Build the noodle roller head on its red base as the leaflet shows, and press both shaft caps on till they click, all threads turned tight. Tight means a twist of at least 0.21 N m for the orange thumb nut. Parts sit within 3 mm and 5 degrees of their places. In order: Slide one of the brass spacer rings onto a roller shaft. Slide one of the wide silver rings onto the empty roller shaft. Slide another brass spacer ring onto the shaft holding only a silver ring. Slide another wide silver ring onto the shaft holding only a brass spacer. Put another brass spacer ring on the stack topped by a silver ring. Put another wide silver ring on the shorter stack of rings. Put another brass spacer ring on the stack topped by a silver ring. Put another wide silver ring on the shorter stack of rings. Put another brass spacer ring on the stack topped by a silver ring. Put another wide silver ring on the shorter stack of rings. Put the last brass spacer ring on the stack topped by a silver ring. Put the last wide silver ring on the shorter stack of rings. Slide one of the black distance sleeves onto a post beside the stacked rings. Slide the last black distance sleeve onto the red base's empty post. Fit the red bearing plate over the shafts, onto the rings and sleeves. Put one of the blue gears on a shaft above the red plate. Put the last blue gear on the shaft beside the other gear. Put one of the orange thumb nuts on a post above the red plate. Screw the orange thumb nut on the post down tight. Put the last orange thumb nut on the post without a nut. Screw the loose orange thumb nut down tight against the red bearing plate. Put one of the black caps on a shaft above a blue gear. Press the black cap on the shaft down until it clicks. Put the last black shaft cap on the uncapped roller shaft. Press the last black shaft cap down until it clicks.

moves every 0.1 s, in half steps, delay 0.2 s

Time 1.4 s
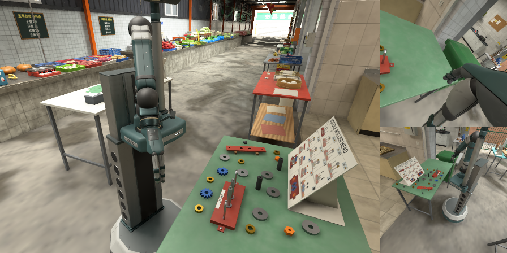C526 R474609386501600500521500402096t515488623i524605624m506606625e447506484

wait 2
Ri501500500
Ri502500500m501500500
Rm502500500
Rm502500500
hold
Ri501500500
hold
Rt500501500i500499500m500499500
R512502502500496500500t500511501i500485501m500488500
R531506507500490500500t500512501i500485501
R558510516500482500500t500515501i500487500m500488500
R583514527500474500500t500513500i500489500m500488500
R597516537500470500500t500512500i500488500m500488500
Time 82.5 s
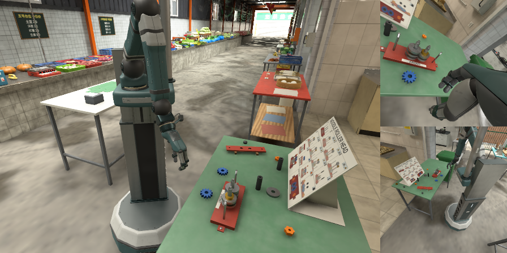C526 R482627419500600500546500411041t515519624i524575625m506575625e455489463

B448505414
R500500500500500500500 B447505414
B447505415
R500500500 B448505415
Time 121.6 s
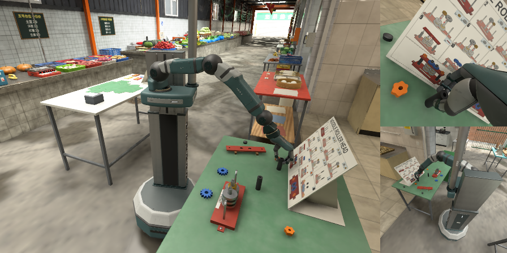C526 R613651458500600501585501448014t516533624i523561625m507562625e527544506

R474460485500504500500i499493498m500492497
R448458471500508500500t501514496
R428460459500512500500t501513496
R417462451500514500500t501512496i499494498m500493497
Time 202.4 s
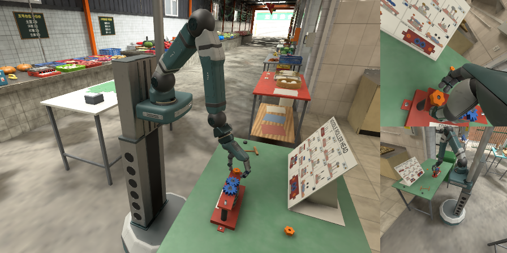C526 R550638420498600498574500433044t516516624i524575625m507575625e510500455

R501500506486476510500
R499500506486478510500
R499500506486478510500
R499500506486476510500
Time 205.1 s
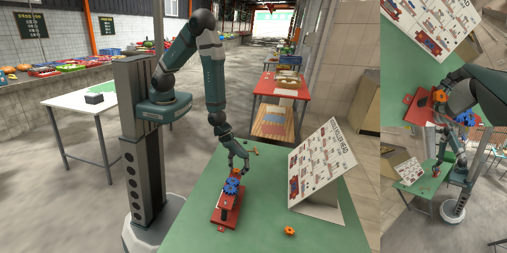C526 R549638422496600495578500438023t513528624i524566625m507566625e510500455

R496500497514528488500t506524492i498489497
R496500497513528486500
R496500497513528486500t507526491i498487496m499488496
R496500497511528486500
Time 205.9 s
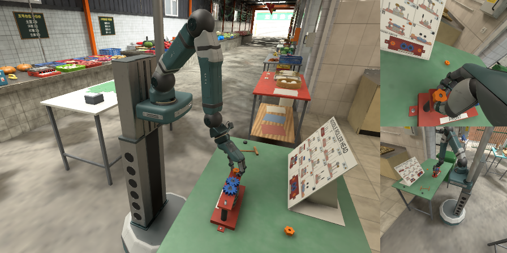C526 R549638422518598511548501412021t512529624i524566626m506565625e509501453

R500500500t507519494i499491497m500491497
Rt502503500i500499500m500498500
Rt500498500i500502500m500502500
Rt501496500i500504500m500504500
Rt502492500i500508500m500508500
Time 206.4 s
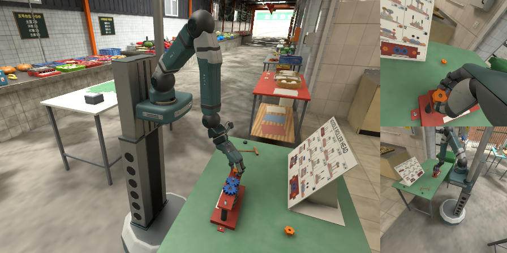C526 R549638421523597511543500410024t511527624i524567626m506567625e509501453

Rt503491500i500508500m500510500
Rt503494500i499505499m500505500
Rt502498500i499501499
R500500500499496504500m500499500
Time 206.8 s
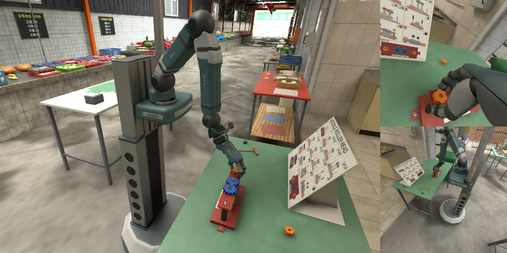C526 R549638422523597511543500410041t513519624i524575626m506576625e509501453

R502500500496486510500
R504500501491478515500
R504500501489474516500
R502498500489472516500
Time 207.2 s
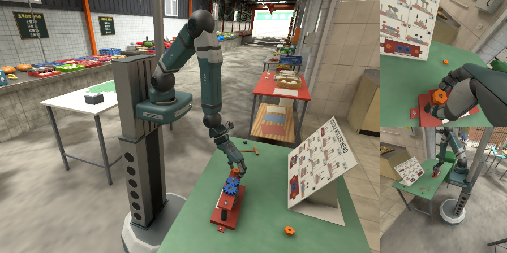C526 R549638422516598510551501414041t514519624i523575625m506575625e509501453

R504498501489472516500
R504498503487472514500
R504500503488474512500
R502500502488474512500
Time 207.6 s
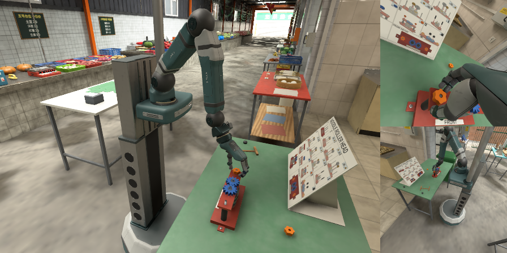C526 R549638421503600503567500426041t514519624i523575625m506575625e509500454

R502500502486472512500
R501500504486472512500
R501500504486472512500
R501500504484474509500
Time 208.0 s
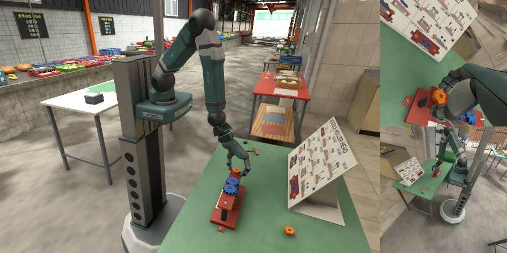C526 R549638421495600494579500439041t514519624i523575625m506575625e510500455

R501500504482474509500
R501502504484478507500
R502502502491488505500
R500500500
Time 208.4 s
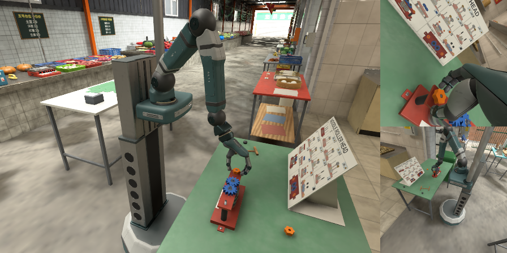C526 R549638422490597479590500457041t514519624i523575625m506575625e511500456

R500498500500500500500
Rt501509500i500492500m500491500
Rt501512500i500489500m500489500
Rt500511500i500489500m500489500
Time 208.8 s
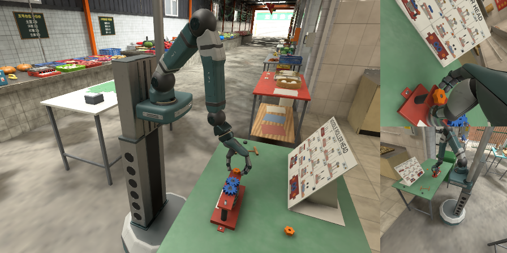C526 R549638422490597478591500459040t514519624i523574625m506575625e511500456

Rt500501500i500501500m501500500
Rt501511497i499497499m500497498
Rt503523491i498491496m500491495
Rt503530487i498485495m499486493
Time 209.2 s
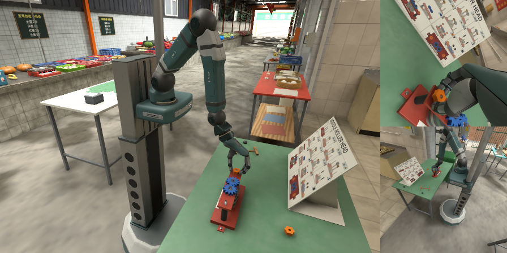C526 R549638422490597478591500459026t515527624i524568625m507567625e511500456

Rt503528488m499486494
Rt504530488i498484495m499484494
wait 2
Rm500485494
hold
R500500498502504498500
R500498498509514495500
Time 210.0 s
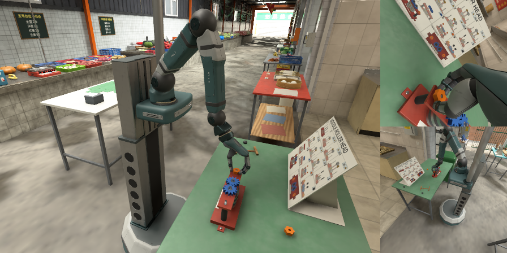C526 R549638422490597478591500459022t514528624i523566624m506566625e511500456

R499498496516524493500
R499498496518528491500
R499498496516528489500
R497500495516528489500
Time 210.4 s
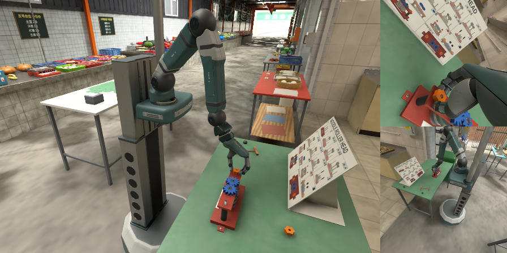C526 R549638422492599489584500446022t513528624i523566624m507566625e510500456

R497500495514528488500t507531488i499487496
R497500495514528488500
R497498495514528488500
R497500495513528486500t511531488
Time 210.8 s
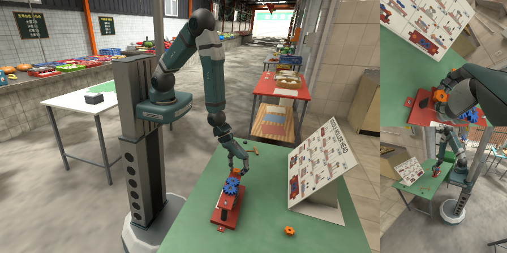C526 R549638422499600499574500432021t511529623i524565624m507566625e510500455

R497500495513528486500
R494500497513528484500
R494500497511528484500t513531488
R494500497511528484500
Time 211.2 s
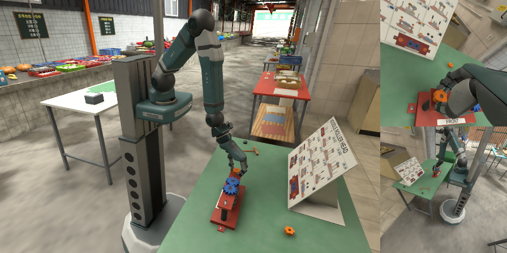C526 R549638422511599508556501417021t510529623i525564625m507566625e509501454

R494500497509524485500
Rt514530487i496486495m499484493
R498500498
hold
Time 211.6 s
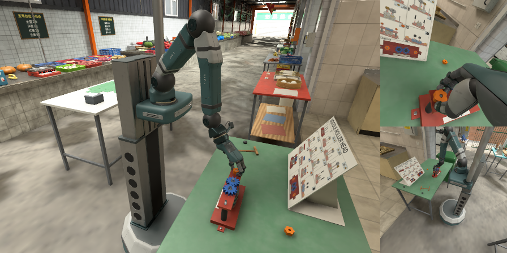C526 R549638422522597511544501410021t511529623i525565625m507566625e509501453

hold
hold
Rt513531487
R496500497
hold
